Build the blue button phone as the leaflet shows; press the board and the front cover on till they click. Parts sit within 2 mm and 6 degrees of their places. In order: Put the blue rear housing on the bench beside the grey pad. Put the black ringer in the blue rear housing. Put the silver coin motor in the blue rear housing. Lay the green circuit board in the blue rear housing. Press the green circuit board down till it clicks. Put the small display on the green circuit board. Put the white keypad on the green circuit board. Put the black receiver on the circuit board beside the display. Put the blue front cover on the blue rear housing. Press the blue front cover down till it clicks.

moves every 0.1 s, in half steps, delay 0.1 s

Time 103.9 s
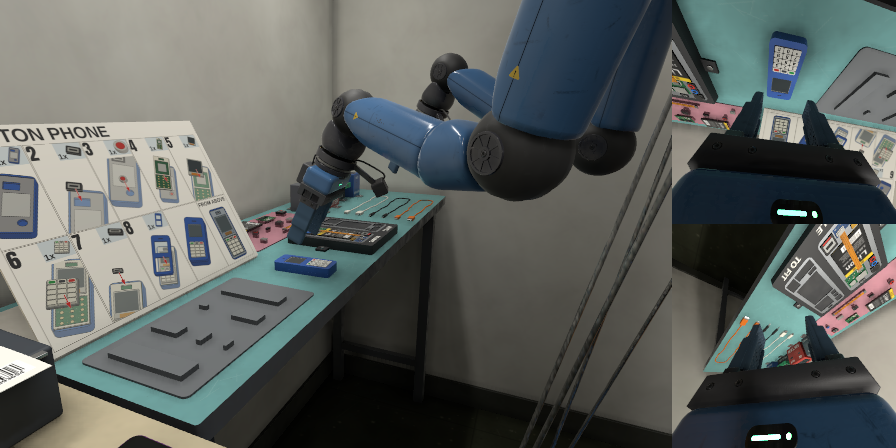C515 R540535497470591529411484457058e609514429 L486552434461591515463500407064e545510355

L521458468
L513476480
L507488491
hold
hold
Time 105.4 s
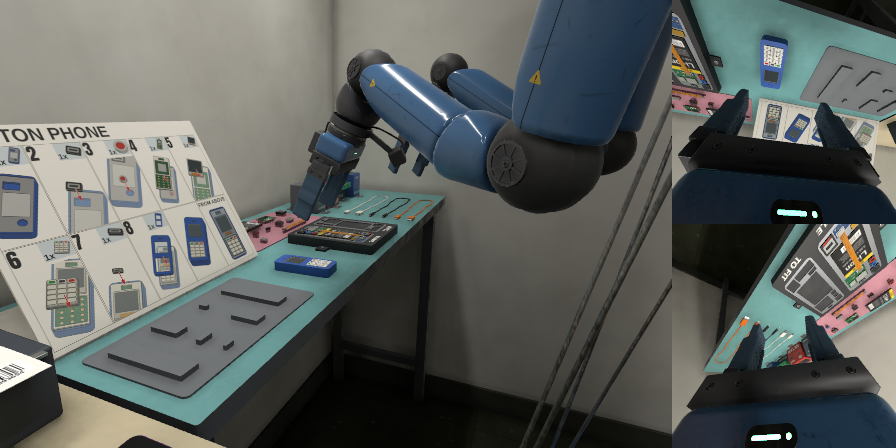C515 R540535497470591529411484457058e609514429 L490541427461591515463500407094e548512350

done
